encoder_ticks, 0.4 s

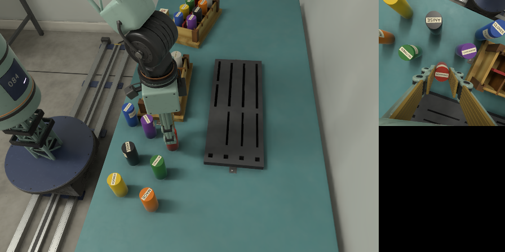R joints 16 46 99 0 35 -31, 802 -222 67, 0 0 -100, -25 97 1, 38. Torso joints 155. Camera 968 -684 775, -13 56 -82, 99 14 -5
2231,2571,3175,2052,2449,1697,38,155

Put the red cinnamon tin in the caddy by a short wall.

2231,2570,3175,2051,2449,1697,32,155
